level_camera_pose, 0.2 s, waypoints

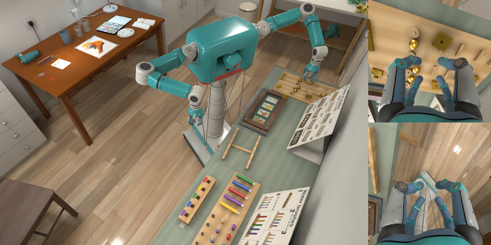R 23 1085 914, -1 100 0, -57 0 82, 36, tips 0 -24 123, 25 0 123, 0 25 123, -25 0 123. L 822 1164 1354, 0 100 0, 90 0 44, 46, tips 0 30 123, 30 0 123, 0 -30 123, -30 0 123. Base. Camera 1246, -3 77 64, 100 4 0
R506771478499600500443500582036t500500500i500500500m500500500r500500500 L705791588500600500590500544046t500500500i500500500m500500500r500500500 B500500500

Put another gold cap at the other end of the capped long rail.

Rt500501499i500500501 L714791595500600500579500561047t500500499m500499500
